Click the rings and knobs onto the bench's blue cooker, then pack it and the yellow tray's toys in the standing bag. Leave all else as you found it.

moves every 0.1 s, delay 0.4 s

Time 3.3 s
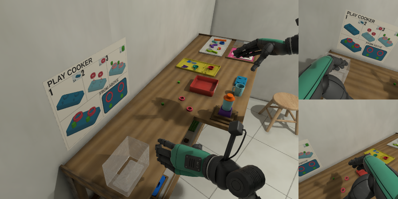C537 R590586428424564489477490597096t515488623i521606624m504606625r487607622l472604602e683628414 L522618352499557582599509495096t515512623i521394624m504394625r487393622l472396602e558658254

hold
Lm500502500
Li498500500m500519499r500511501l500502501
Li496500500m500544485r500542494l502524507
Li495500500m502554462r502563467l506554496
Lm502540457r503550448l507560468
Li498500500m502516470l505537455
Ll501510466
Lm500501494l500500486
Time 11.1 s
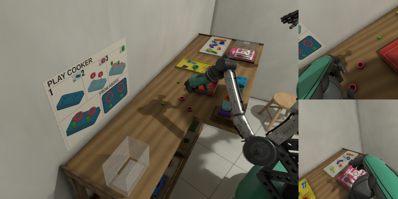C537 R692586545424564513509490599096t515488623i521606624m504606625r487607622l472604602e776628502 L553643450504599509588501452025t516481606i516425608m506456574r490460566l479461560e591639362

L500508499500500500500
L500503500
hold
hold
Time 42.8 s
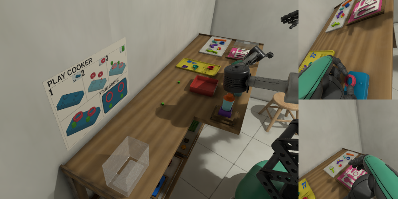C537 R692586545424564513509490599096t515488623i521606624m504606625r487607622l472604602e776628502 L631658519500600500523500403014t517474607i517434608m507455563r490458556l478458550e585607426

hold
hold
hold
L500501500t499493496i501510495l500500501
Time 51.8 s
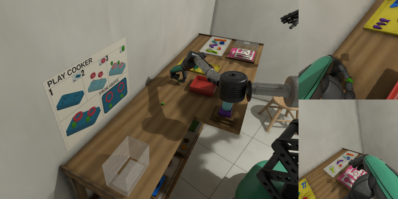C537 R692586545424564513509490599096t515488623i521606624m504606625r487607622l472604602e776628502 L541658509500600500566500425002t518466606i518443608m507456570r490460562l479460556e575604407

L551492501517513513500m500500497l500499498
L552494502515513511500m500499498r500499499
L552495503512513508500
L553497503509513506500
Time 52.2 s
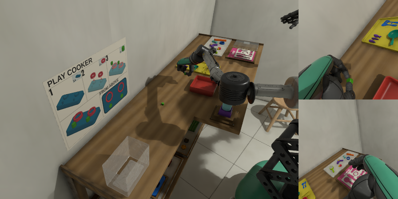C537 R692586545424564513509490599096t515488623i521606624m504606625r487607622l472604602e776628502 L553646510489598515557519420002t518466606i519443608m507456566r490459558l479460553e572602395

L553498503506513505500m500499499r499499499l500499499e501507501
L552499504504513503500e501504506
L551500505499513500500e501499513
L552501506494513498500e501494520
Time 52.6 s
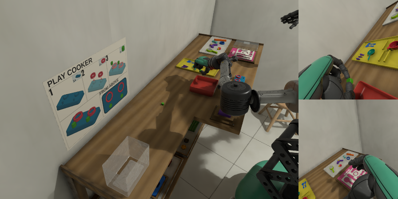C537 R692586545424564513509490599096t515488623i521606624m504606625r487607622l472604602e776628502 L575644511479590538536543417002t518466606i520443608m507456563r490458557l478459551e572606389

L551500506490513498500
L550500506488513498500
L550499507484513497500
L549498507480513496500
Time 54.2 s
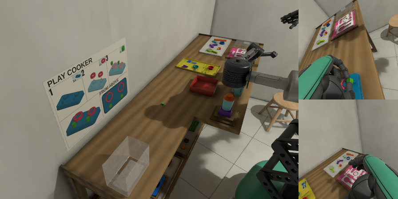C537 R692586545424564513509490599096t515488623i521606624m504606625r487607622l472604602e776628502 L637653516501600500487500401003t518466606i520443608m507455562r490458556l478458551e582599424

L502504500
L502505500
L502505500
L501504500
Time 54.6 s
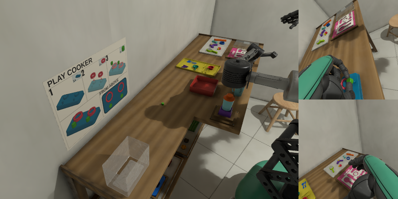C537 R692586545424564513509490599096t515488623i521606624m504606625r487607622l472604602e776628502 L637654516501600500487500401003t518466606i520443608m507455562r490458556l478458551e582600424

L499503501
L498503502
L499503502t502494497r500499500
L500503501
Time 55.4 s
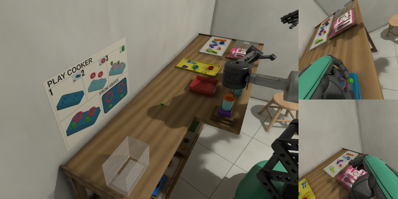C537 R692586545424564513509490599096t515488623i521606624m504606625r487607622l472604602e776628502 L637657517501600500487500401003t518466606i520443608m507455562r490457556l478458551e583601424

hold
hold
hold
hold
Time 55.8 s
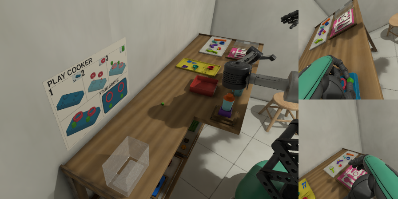C537 R692586545424564513509490599096t515488623i521606624m504606625r487607622l472604602e776628502 L637657517501600500487500401003t519467606i520443608m507455562r490457556l478458551e583602424

hold
L500499499
L500497499
L500496498
L500497497
L499499498
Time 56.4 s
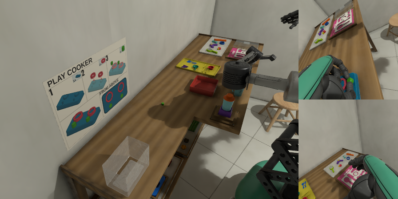C537 R692586545424564513509490599096t515488623i521606624m504606625r487607622l472604602e776628502 L637657517501600500487500401003t519467606i520443608m507455562r490457556l478458551e583602424

L498502500
L498504501
L499505501
L500504500
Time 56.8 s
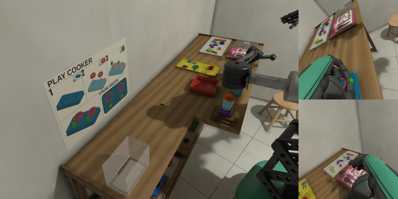C537 R692586545424564513509490599096t515488623i521606624m504606625r487607622l472604602e776628502 L637656516501600500487500401003t519467606i520443608m507455562r490457556l478458551e583601424

L501505500
L500499500
hold
L500500500
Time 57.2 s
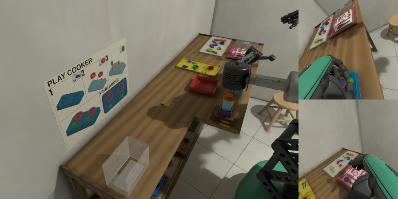C537 R692586545424564513509490599096t515488623i521606624m504606625r487607622l472604602e776628502 L637658517501600500487500401003t519467606i520443608m507455562r490457556l478458551e583602424

hold
hold
hold
L500499500t499494497
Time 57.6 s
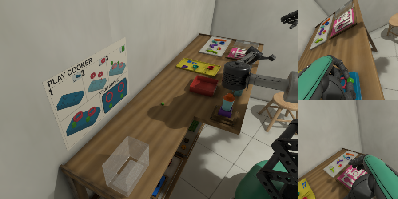C537 R692586545424564513509490599096t515488623i521606624m504606625r487607622l472604602e776628502 L637657517501600500487500401003t520467607i520443608m507455562r490457556l478458551e583602424

L500498500
L501496500
L502497499
L503497498
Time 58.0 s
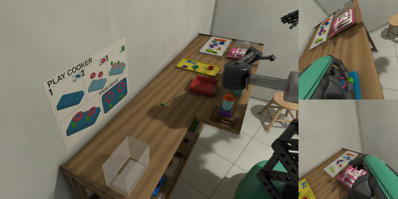C537 R692586545424564513509490599096t515488623i521606624m504606625r487607622l472604602e776628502 L637658517501600500487500401003t520467607i520443608m507455562r490457556l478458551e583602424

L503498498
L501499500
L500502501
L499504502
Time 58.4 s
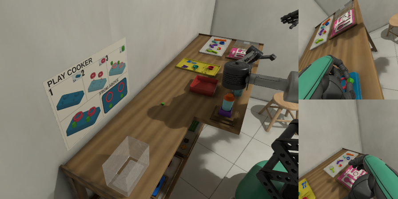C537 R692586545424564513509490599096t515488623i521606624m504606625r487607622l472604602e776628502 L637657516501600500487500401003t518467607i520443608m507455562r490457556l478458551e583602424

L499504501
L500504500
L500504500
L500505500
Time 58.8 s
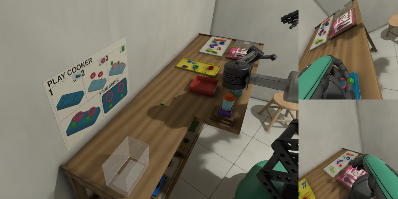C537 R692586545424564513509490599096t515488623i521606624m504606625r487607622l472604602e776628502 L638657516501600500487500401003t518467607i520443608m507455562r490457556l478458551e583602424

L500504500
L500503499
L500500500
hold
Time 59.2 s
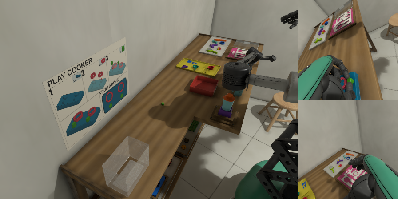C537 R692586545424564513509490599096t515488623i521606624m504606625r487607622l472604602e776628502 L637659517501600500487500401003t518467607i520443608m507455562r490457556l478458551e583603424

L500500500
hold
hold
hold
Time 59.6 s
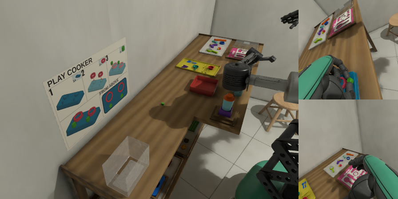C537 R692586545424564513509490599096t515488623i521606624m504606625r487607622l472604602e776628502 L638659517501600500487500401003t518467607i520443608m507455562r490457556l478458551e583603424

L500501499t501489494i501512492m500501501l501500501
L500504499t502483490i503517488
L500507499t502482490i500518487
L500508500
L499509500t505483490i502518488
L499510500m500499499
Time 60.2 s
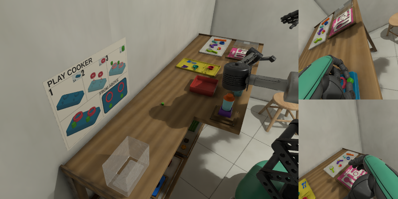C537 R692586545424564513509490599096t515488623i521606624m504606625r487607622l472604602e776628502 L637659517501600500487500401003t518467607i522443608m507455563r490457556l478458551e583603424

L499510500
L500510500
hold
hold
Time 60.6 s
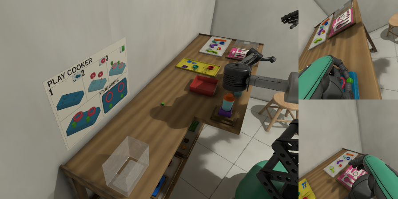C537 R692586544424564513509489599096t515488623i521606624m504606625r487607622l472604602e776628502 L638660517501600501487501401002t516466606i519443608m507456563r490457556l478458551e583604424

L500500501t502487493i502514492
L500500500t501495498i501505498
L500500500t500501500i499500500
L500498499t500502500i499499499
L500495499t500503501i499498500
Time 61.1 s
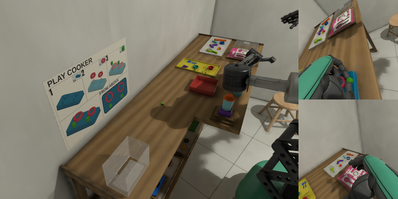C537 R692586544424564513509489599096t515488623i521606624m504606625r487607622l472604602e776628502 L638660517501600501487501401002t517466605i519443608m507455562r490457556l478458551e583604424

L500490500t500503501i500497500
L498481500t500504500i500496500
L495473499501499501500t501502499i500495500m500501505r500500503l500500502
L487470497504496501500t501500500i499496500m500501506r500502506l501502505
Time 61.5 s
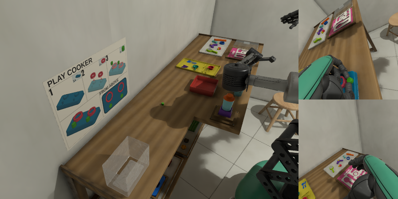C537 R692586545424564513509490599096t515488623i521606624m504606625r487607622l472604602e776628502 L638659517501600500487500401004t516467606i519442608m507455562r490457556l478458551e583604424

L477471495508493501500t501499500i499498500m500500506r500501503l500501503e488488479
L466478492514489502500m500500506r500502505l501502505
L457484490518486503500m500501505l500501504
L453488489519484502500m499501504r500502503l500501503
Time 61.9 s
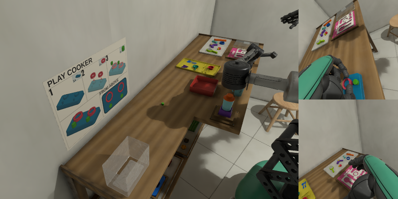C537 R692586545424564513509490599096t515488623i521606624m504606625r487607622l472604602e776628502 L636650516500600501488501401010t517471606i519437608m507455565r490457558l478458552e581600422

L452489489519484502500r500500502l500500502
L452491488519484503500m500500501e493513460
L453493487518483503500r500500501e496513464
L452494486512483501500e498508470
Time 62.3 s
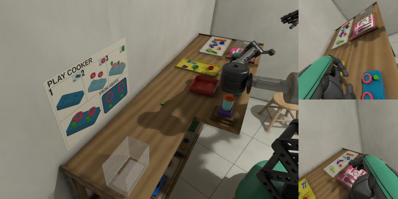C537 R692586545424564513509490599096t515488623i521606624m504606625r487607622l472604602e776628502 L620641514495597523505523403009t517470606i518436608m507456573r490460564l479461558e574600406

L451496485505484499500e499501476
L451497484501484498500
L452498482501484498500
L452499479501483498500
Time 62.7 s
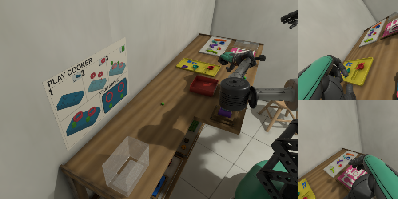C537 R692586545424564513509490599096t515488623i521606624m504606625r487607622l472604602e776628502 L599637510484588545526548416009t517470606i518436608m506457574r490460566l479461560e572605390

L453500477501483498500
L454500476501483497500e501496482
L455501475501483497500e501495482
L456502473502484498500e502496481
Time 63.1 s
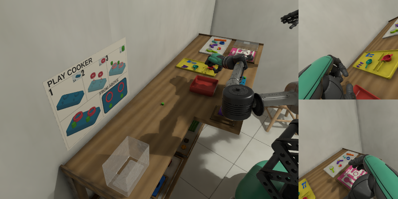C537 R692586545424564513509490599096t515488623i521606624m504606625r487607622l472604602e776628502 L578635502476587544547550427009t518470606i518436608m506457574r490460566l479461560e572605381

L458503471501484498500
L459504470498484495500
L460506470496484492500
L462507469492484488500
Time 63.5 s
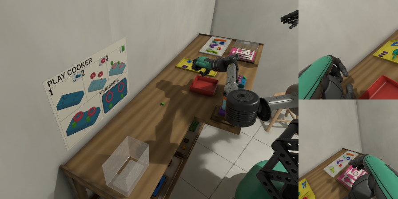C537 R692586545424564513509490599096t515488623i521606624m504606625r487607622l472604602e776628502 L560636493471587539564548440009t518470606i518436608m506457574r490460566l479461560e572603375

L462507468489484485500
L462508468489484483500e499493503
L462510468489484483500e498493507
L466511471489485484500
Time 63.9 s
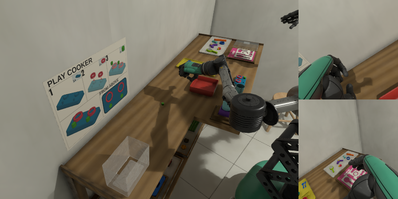C537 R692586545424564513509490599096t515488623i521606624m504606625r487607622l472604602e776628502 L542638480469590530580542456009t518470606i518436608m506457574r490460566l479461560e573602368

L473515477490487485500
L482521484493492491500
L489526488
L495523493
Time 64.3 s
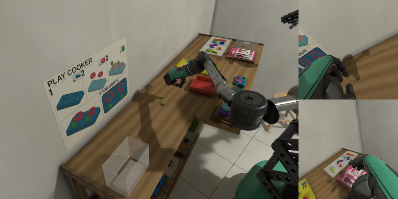C537 R692586545424564513509490599096t515488623i521606624m504606625r487607622l472604602e776628502 L525642466487599510595515473009t518470606i518436608m506457574r490460566l479461560e573600369

L498517497
L500509500
hold
hold
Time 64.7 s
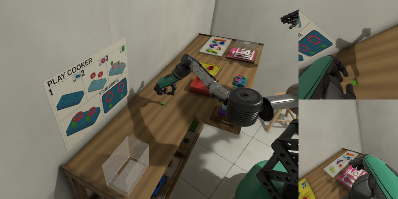C537 R692586545424564513509490599096t515488623i521606624m504606625r487607622l472604602e776628502 L517652457501600499599498485009t517470606i518436608m506457574r490460566l479461560e572602373

hold
L500500500t500503500i500497500
L499501500t500504500i500496500
L499503499
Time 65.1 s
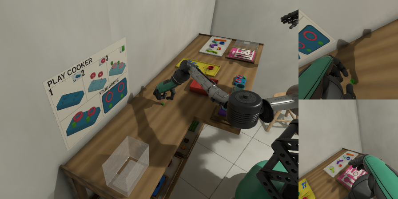C537 R692586545424564513509490599096t515488623i521606624m504606625r487607622l472604602e776628502 L517655457501600499599499484009t518470606i518436608m506457574r490460566l479461560e572603373

L499504499
L499505499501499500500
L499505499
L498504499
L499505499
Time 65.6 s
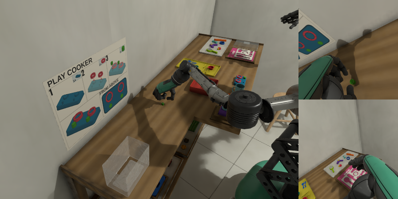C537 R692586545424564513509490599096t515488623i521606624m504606625r487607622l472604602e776628502 L516656457501600499599499484015t518474606i518432608m506457574r490460566l479461560e572603373

L499505500
L499505500
L500505500
L500505499
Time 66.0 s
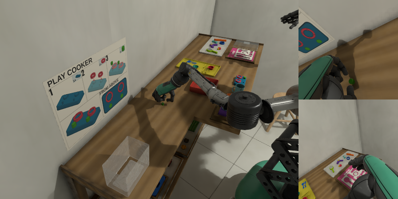C537 R692586545424564513509490599096t515488623i521606624m504606625r487607622l472604602e776628502 L516658457501600500599499485015t518474606i518432608m506457574r490460566l479461560e573604373

L500505499
L500505500
L500505500
L500505500
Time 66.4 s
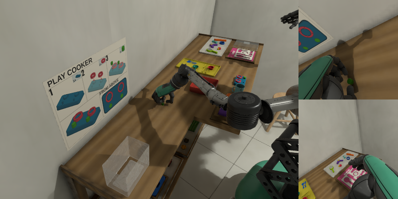C537 R692586545424564513509490599096t515488623i521606624m504606625r487607622l472604602e776628502 L515661457501600500599499485015t518474606i518432608m506457574r490460566l479461560e573604373

L500506500
L500506500
L500500500i499500501
hold
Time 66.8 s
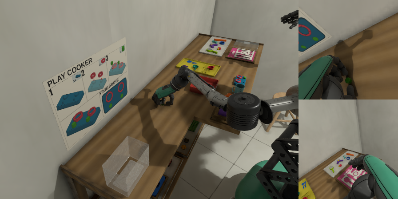C537 R692586545424564513509490599096t515488623i521606624m504606625r487607622l472604602e776628502 L515663456501600500599499485015t518474606i518432608m506457574r490460566l479461560e573605374

L500500500
hold
Li500499501
hold
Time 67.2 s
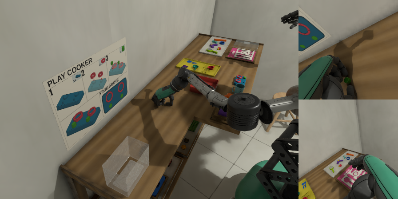C537 R692586545424564513509490599096t515488623i521606624m504606625r487607622l472604602e776628502 L515664457501600500599499485015t518474606i517432608m506457574r490460566l479461560e573606374

L500500499t500499500i500501500
L500499499t500495500i500505500
L500497498
Lt500496500i501505500
Li501505500
Lt500498500i501505500
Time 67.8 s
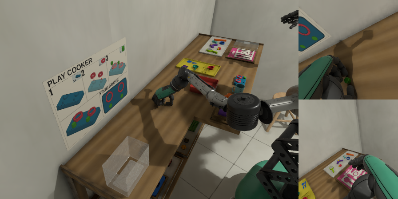C537 R692586545424564513509490599096t515488623i521606624m504606625r487607622l472604602e776628502 L515664456501600500599499485015t518474606i517432608m506457574r490460566l479461560e573605374

Lt500498500i500505500
Lt500497500i500505500
Lt500500499i500501499
Lt501497498i501503497m500500498r500500498l500500498
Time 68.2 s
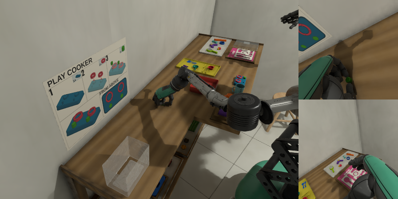C537 R692586545424564513509490599096t515488623i521606624m504606625r487607622l472604602e776628502 L515663456501600500599499485006t518469606i518440608m506457574r490460566l479461560e573605373

Lt501494497i501505496m500500497r500500497l501500497
Lm500500497r500500497
L500496500t500494497i501507497m500500497r500500497l501499497
L500492500m500500497r500500497
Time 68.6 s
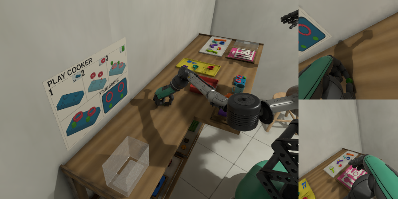C537 R692586545424564513509490599096t515488623i521606624m504606625r487607622l472604602e776628502 L515663456501600500599499485004t517468607i518442609m506457574r490460566l479461560e573605373

L501483501m500500497r500500497l500500498
L502474502500500501500m500500497r500500497l500500498
L506469509502503503500
L512469517503507506500t500495498m500500497r500499497l500499498
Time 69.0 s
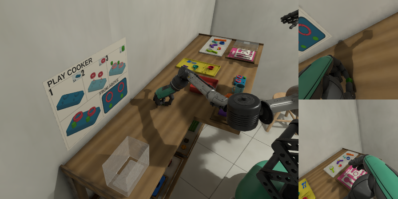C537 R692586545424564513509490599096t515488623i521606624m504606625r487607622l472604602e776628502 L515662456501600500599499485002t518466606i518442607m507456570r490460562l479460556e573605373

L519474527506512510500t500498499i501505498m500500497l500499498
L524480535508517514500t500499499i501504498m500499498r500499499
L528485538509519516500t500498499r500498500e501501496
L530485540510519517500t500497498i501505498
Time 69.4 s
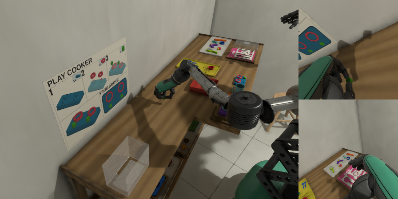C537 R692586545424564513509490599096t515488623i521606624m504606625r487607622l472604602e776628502 L516653458499600501599501484002t518466606i518442608m507456567r490460559l479460554e573603372

L531487539510519517500t500496498r499499499
L531489537510519516500i501506497m500500499
L532491536507520513500t501495497r500499499l500499499e499503506
L535492536502520509500t501494497i501507496e498500512
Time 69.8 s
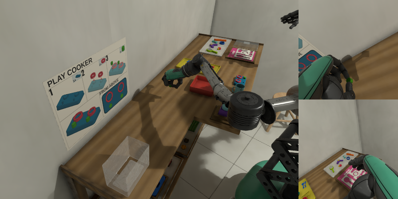C537 R692586545424564513509490599096t515488623i521606624m504606625r487607622l472604602e776628502 L527642474479596516588526461002t518466606i519443608m507456564r490458557l478459552e573603371

L539493535499521506500e498500516
L542495533498522505500t500496498i501506497e498499516
L545498528497522505500e498498515
L547498525496522506500e498498514
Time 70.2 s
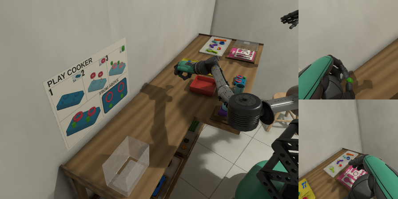C537 R692586545424564513509490599096t515488623i521606624m504606625r487607622l472604602e776628502 L539638489466588533569547445002t517466606i519443608m507455563r490457556l478459551e573605373

L549499521496523506500t501495497e499497512
L551500516497523505500t501497498i501505498e499495510
L552501511497522505500t501496498i501505497
L553503507496522505500i501506497
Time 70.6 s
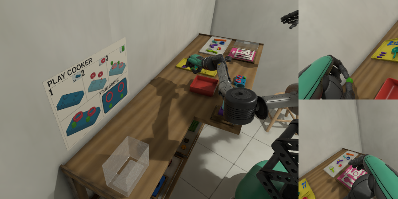C537 R692586545424564513509490599096t515488623i521606624m504606625r487607622l472604602e776628502 L557636503470586541543550425002t517466606i518443608m507455563r490457556l478458551e572604380

L552503503493521503500t500494497i501507496
L549503500490520500500
L548503498486520498500
L548504496483520497500
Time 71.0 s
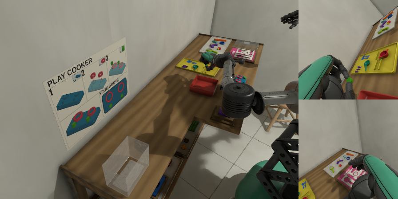C537 R692586545424564513509490599096t515488623i521606624m504606625r487607622l472604602e776628502 L579636511477586544511548413002t518466606i518443608m507455563r490457556l478458551e571602385

L549505494481520497500
L549505493480519497500e506481531
L545507493481519497500
L538509495482519497500
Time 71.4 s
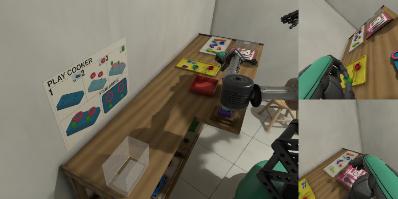C537 R692586545424564513509490599096t515488623i521606624m504606625r487607622l472604602e776628502 L604638510489593535479532408002t517466606i518443608m507455563r490457556l478458551e572594394

L530516496487513498500t501495497i501506497
L521524496494506499500t501497498i501505498
L512525497t501498498i501504498
L505520498t501499499i501503498m500500501r500501501l501501501
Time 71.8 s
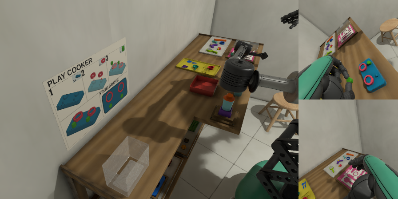C537 R692586545424564513509490599096t515488623i521606624m504606625r487607622l472604602e776628502 L624642506499600509454507412002t517466606i518443608m507455563r490457556l478458551e575590408

L501512499m500500502
Lr500501502l501501502
Lm500500502
hold
